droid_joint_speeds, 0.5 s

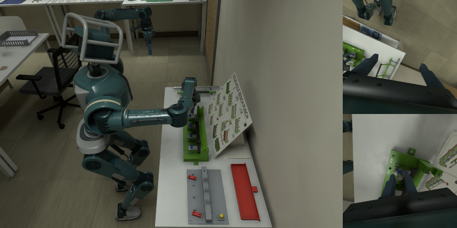R joints 91 14 -98 83 -88 83 -38, 479 -12 87, 0 -1 -100, 95 31 0, 24. L joints 3 123 27 116 133 -99 36, 304 321 356, 0 0 -100, 0 100 0, 110. Torso joints 332. Base. Camera 217 -1004 1007, 11 73 -67, 98 -19 -4

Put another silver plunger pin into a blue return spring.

[0.08, 0.44, 0.03, 0.34, 0.03, 0.06, -0.10, 0.72, 0.00, 0.00, 0.00, 0.00, 0.00, 0.00, 0.00, 0.00, 0.000, 0.000, 0.000, 0.000]
